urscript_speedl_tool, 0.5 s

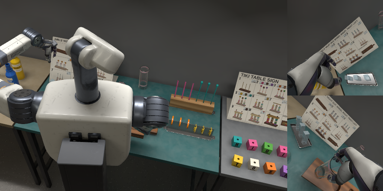R -206 1101 1049, 0 100 0, 12 0 99, 51, tips 15 12 125, 24 78 126, 7 77 125, -11 42 56, -22 42 51. L -437 968 1224, 0 100 0, -25 0 -97, 27, tips 15 -18 124, 15 -76 126, 6 -43 75, -10 -40 66, -21 -39 59. Base. Camera 1281, 5 71 70, 100 -7 0

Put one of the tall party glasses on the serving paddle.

speedl(in_tool([0.000, -0.001, 0.022, 0.00, 0.00, 0.00]), a=5) # right
rq_move(159) # right
set_thumb([0.000, 0.000, 0.000]) # right
set_index([0.000, 0.000, 0.000]) # right
set_middle([0.000, 0.000, 0.000]) # right
set_ring([0.000, 0.000, 0.000]) # right
set_little([0.000, 0.000, 0.000]) # right
speedl(in_tool([0.000, 0.000, 0.000, 0.00, 0.00, 0.00]), a=5) # left
rq_move(185) # left
set_thumb([0.000, 0.000, 0.000]) # left
set_index([0.000, 0.000, 0.000]) # left
set_middle([0.000, 0.000, 0.000]) # left
set_ring([0.000, 0.000, 0.000]) # left
set_little([0.000, 0.000, 0.000]) # left
set_base([0.000, 0.000, 0.000])
